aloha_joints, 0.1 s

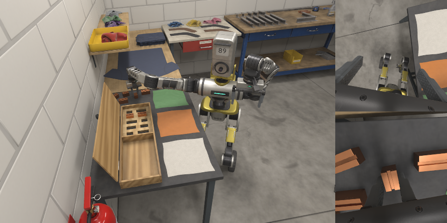R joints 120 39 79 93 -113 -81 11, 59 -650 851, 0 0 -100, -59 81 0, 28. L joints 150 5 -139 42 -25 115 -155, 444 139 1168, 0 0 -100, 0 -100 0, 110. Torso joints 231. Base. Camera 1338 53 1793, -74 -26 -62, -29 96 -5
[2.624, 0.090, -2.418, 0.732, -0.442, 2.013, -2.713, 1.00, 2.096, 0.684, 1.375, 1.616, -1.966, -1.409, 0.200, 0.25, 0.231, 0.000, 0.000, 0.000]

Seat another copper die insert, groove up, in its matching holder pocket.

[2.625, 0.092, -2.418, 0.735, -0.442, 2.012, -2.713, 1.00, 2.115, 0.672, 1.320, 1.597, -1.986, -1.459, 0.208, 0.16, 0.232, 0.000, 0.000, 0.000]
